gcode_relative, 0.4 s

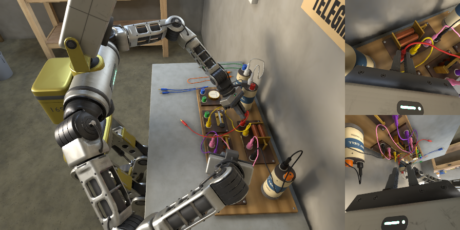R 464 -248 258, 26 70 -67, -94 34 0, 24. L 625 60 93, 56 -47 -68, -65 -76 -1, 11. Base. Camera 291 -582 845, 1 66 -75, 100 -4 -2

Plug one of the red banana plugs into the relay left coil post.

T2 G91 G1 X-0.4 Y-0.3 Z-7.1 A0.0 B0.0 C0.0 S0.5
